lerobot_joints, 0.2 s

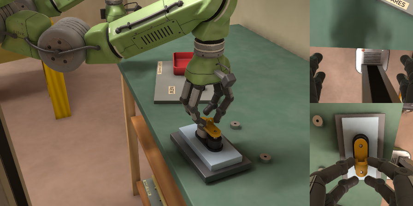R joints 25 -20 81 52 119 149 -91, 448 -366 97, 0 0 -100, -100 -9 0, 18, tips 18 -17 147, 18 17 147, -18 13 145, -18 -13 145. L joints -9 -53 87 82 114 155 -148, 356 154 96, 0 0 -100, 0 -100 0, 126, tips 18 74 147, 18 -74 147, -18 -74 147, -18 74 147. Torso joints 842. Base. Camera 168 -927 491, 24 83 -50, 95 -30 -3
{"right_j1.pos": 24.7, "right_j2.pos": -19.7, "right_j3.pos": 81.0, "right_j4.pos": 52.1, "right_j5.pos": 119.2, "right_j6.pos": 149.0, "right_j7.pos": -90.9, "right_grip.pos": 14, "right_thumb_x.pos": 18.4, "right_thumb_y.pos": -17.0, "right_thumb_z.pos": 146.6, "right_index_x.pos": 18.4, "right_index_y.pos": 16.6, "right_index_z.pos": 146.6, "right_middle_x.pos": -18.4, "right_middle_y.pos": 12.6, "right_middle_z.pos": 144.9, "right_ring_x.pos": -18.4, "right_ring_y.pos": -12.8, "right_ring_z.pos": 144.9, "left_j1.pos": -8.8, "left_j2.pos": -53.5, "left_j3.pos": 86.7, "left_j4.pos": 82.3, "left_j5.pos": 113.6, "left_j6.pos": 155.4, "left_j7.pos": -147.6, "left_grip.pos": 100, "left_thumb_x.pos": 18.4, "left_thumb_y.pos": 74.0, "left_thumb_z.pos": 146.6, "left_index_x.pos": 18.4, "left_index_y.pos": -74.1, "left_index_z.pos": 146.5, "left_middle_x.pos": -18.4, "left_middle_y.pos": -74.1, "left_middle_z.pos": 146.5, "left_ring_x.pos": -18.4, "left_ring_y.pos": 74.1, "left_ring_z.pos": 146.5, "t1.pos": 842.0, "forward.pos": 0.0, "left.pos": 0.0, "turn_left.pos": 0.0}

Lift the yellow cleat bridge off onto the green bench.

{"right_j1.pos": 24.7, "right_j2.pos": -19.9, "right_j3.pos": 83.6, "right_j4.pos": 50.3, "right_j5.pos": 117.7, "right_j6.pos": 150.8, "right_j7.pos": -92.3, "right_grip.pos": 2, "right_thumb_x.pos": 18.4, "right_thumb_y.pos": -14.1, "right_thumb_z.pos": 145.4, "right_index_x.pos": 18.4, "right_index_y.pos": 14.1, "right_index_z.pos": 145.6, "right_middle_x.pos": -18.4, "right_middle_y.pos": 15.1, "right_middle_z.pos": 145.4, "right_ring_x.pos": -18.4, "right_ring_y.pos": -15.3, "right_ring_z.pos": 145.4, "left_j1.pos": -8.8, "left_j2.pos": -53.5, "left_j3.pos": 86.8, "left_j4.pos": 82.3, "left_j5.pos": 113.6, "left_j6.pos": 155.4, "left_j7.pos": -147.6, "left_grip.pos": 100, "left_thumb_x.pos": 18.4, "left_thumb_y.pos": 74.0, "left_thumb_z.pos": 146.6, "left_index_x.pos": 18.4, "left_index_y.pos": -74.1, "left_index_z.pos": 146.5, "left_middle_x.pos": -18.4, "left_middle_y.pos": -74.1, "left_middle_z.pos": 146.5, "left_ring_x.pos": -18.4, "left_ring_y.pos": 74.1, "left_ring_z.pos": 146.5, "t1.pos": 842.0, "forward.pos": -0.1, "left.pos": 0.0, "turn_left.pos": 0.0}
